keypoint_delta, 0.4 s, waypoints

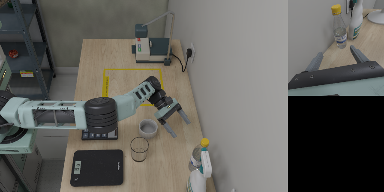R 207 960 687, 63 52 -58, -68 0 -74, 88. Camera 1107, 4 74 67, 100 -5 0

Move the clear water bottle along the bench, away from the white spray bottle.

R551539458486498464471498494
